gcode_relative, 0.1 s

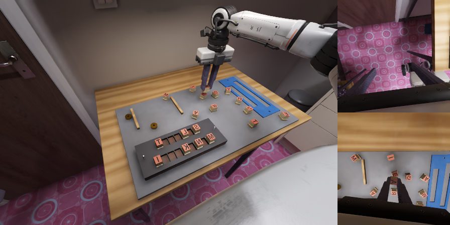R 526 -403 94, -1 1 -100, -16 -99 -1, 23. L 350 330 140, 0 0 -100, 1 -100 0, 128. Base. Head -25 47. Camera 142 -34 460, 62 -29 -73, -42 -91 0

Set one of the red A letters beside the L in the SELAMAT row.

T1 G91 G1 X-15.2 Y21.6 Z0.0 A0.9 B-0.1 C9.7 S0.0
